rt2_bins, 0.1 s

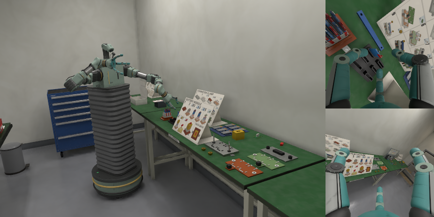R 505 -244 1386, 94 32 -7, 33 -94 3, 142, tips 0 -82 147, 71 41 147, -71 41 147. L 651 226 952, 30 56 -77, 39 66 64, 63, tips 0 40 146, 34 -20 147, -34 -20 146. Base. Camera 1946 -1661 1504, -59 77 -24, 80 59 -6

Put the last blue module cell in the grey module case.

0 128 128 128 128 128 128 0 128 128 128 128 128 128 128 128 128 128 128 128 127 127 128 141 128 128 128 128 128 128 128 128 128 128 128 128
